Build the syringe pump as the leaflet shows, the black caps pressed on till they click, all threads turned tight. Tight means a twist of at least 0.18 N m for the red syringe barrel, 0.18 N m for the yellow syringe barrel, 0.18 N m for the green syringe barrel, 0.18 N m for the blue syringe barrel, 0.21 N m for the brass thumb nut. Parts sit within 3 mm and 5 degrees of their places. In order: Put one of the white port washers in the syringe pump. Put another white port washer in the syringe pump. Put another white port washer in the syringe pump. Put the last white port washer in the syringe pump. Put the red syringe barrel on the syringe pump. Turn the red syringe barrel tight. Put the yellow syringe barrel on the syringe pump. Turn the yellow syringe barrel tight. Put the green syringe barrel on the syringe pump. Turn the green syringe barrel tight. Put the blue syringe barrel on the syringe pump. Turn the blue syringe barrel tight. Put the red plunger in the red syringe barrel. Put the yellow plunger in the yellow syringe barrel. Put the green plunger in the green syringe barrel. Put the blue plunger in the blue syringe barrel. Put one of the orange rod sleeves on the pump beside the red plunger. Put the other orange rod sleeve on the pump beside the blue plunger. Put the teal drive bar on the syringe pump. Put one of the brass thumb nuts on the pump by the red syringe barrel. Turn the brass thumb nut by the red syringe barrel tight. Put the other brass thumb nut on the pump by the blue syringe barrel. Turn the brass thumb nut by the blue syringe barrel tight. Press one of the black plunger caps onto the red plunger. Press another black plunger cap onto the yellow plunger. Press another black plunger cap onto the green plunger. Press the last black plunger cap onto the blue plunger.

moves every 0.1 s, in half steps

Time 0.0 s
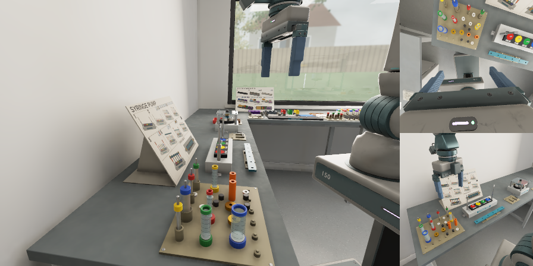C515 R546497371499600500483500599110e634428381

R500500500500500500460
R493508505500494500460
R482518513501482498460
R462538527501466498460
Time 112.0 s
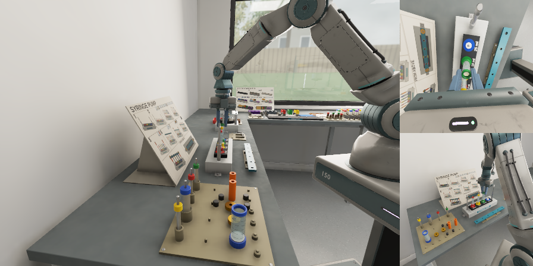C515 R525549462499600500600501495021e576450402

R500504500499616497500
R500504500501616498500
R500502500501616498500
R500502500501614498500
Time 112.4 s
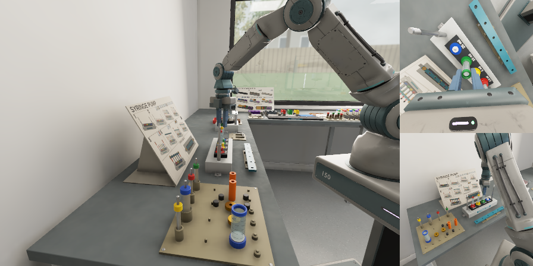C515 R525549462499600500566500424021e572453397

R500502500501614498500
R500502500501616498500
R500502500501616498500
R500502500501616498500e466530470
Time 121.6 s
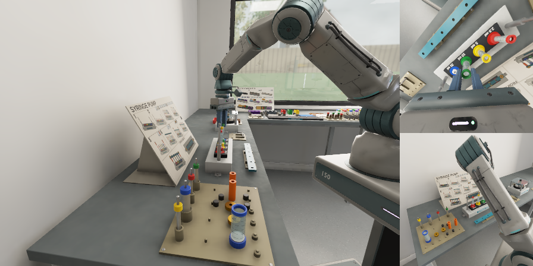C515 R525550462499600500428500431021e562462387

hold
R502500501
hold
R500500500500474500500
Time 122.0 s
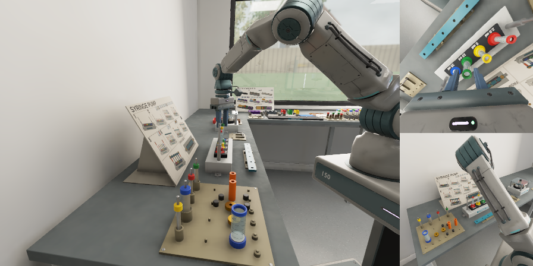C515 R525549462500600500428500431034e562462387

R500500500500432500500
R500500500499400502500
R500500500499388502500
R500500500499386502500e523480521
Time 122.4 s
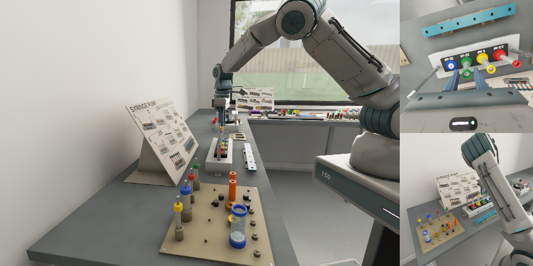C515 R525550462500600500479500402034e566458391

R500500500500386500500
R500500500500386500500
R500498500499386502500
R500498500499388502500
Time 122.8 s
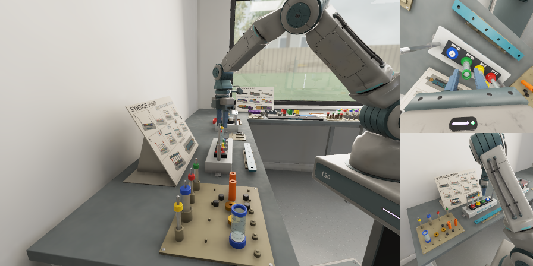C515 R525550462500600500548500412034e570454396

R500500500500388500500
R500500500500386500500
R500500500498386499500
R500500500498386499500
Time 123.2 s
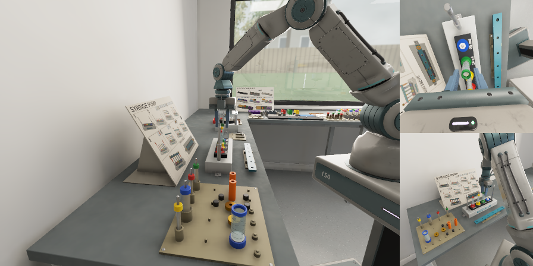C515 R525549462500600500599500483034e575451401

R500500500497386501500
R500500500499386502500
R500500500499388502500
R498500499500388500500
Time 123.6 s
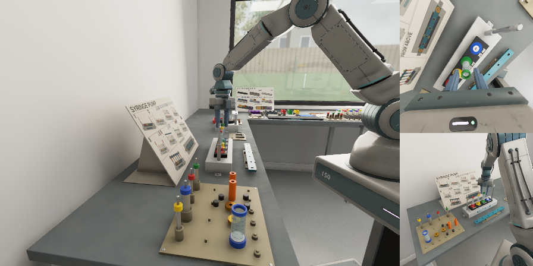C515 R525550462500600500581500559034e579449406

R500500500500386500500
R500500500500386500500
R501498498498386499500
R501498498498386499500
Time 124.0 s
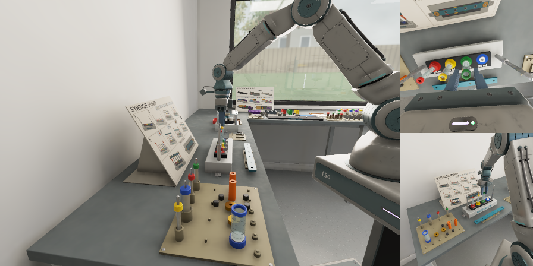C515 R525549462500600500513500599034e583448411

R500500500497388501500
R500500500499388502500
R500500500499386502500
R500500500500386500500
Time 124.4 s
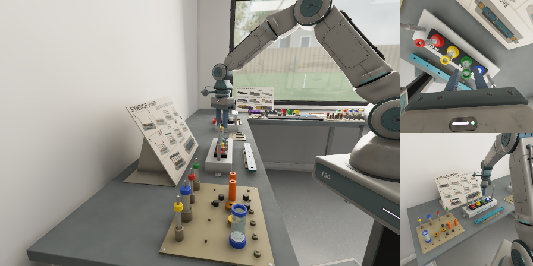C515 R525549462500600500438500579034e587448416

R500500500500386500500
R500500500500386500500
R500500500498386499500
R500500500498388499500
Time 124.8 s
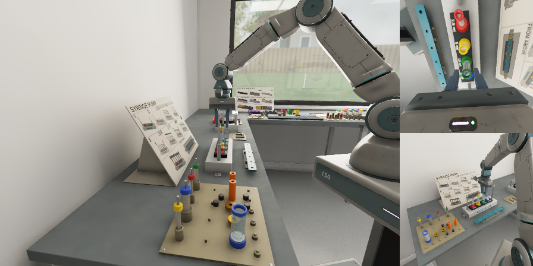C515 R525549462500600500400500510034e590448421

R500500500497388501500
R500500500499386502500
R500500500499386502500
R500500500500410500500
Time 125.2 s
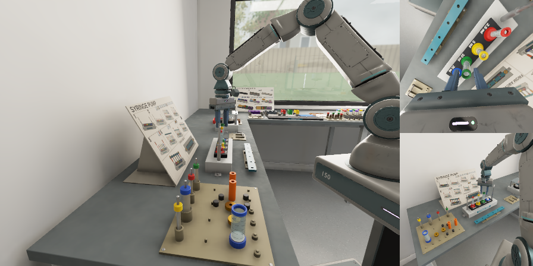C515 R525549462500600500424500435034e594449426

R500500500500454500500
hold
hold
R500500500500500500466
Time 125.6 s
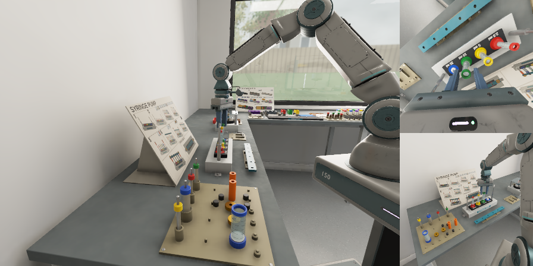C515 R525549462500600500438500421034e595450427

hold
R500500500
hold
R500500500500526500500
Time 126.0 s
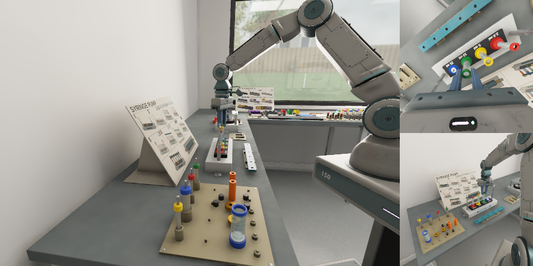C515 R525549462500600500438500422021e595450427

R500500500500568500500
R500500500500602500500
R500500500500614500500
R500500500501614498500
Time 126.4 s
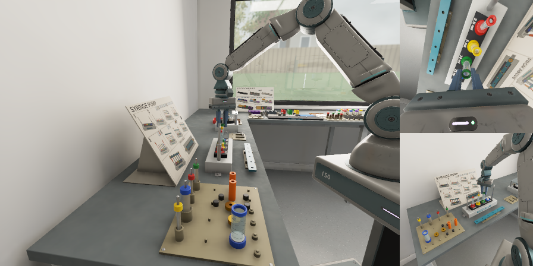C515 R525549462500600500402500480021e592449424

R500500500501614498500
R500500500503616499500
R500500500503616499500
R500500500501616498500
